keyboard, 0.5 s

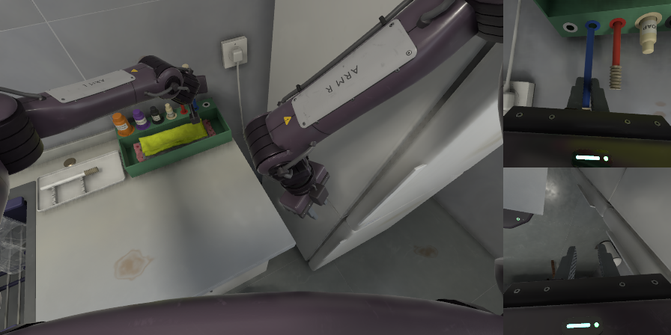R 157 530 242, 47 88 -6, 57 -26 78, 32. L -197 491 648, -16 58 80, -98 0 -20, 11. Base. Camera 657, 0 83 56, 100 0 0

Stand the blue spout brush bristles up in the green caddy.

L> a3 f5 w9 x4
